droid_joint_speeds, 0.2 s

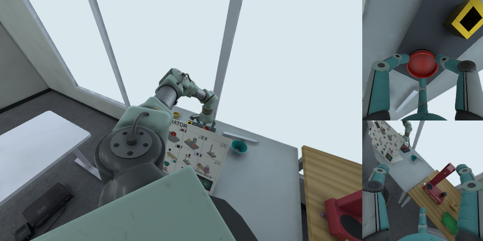R joints 10 63 32 125 -89 97 -138, 361 -295 438, 39 82 -42, 89 -46 -5, 142, tips 0 -82 147, 71 41 147, -71 41 147. L joints 79 58 -124 59 -86 59 84, 471 555 10, 0 0 -100, -25 97 0, 62, tips 0 38 146, 34 -20 146, -35 -20 146. Torso joints 447. Base. Head 63 44. Camera 62 74 686, 32 64 -70, 89 -45 0

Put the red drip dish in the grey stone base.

[0.00, 0.00, 0.00, 0.00, 0.00, 0.00, 0.00, 0.00, 0.000, 0.000, 0.000, 0.000, 0.000, 0.000, 0.000, 0.000, 0.000, -0.10, -0.05, 0.04, -0.08, 0.05, -0.05, -0.01, 0.67, 0.000, 0.000, 0.000, 0.000, 0.000, 0.000, 0.000, 0.000, 0.000, 0.000, 0.000, 0.000, 0.00, 0.00, 0.00]
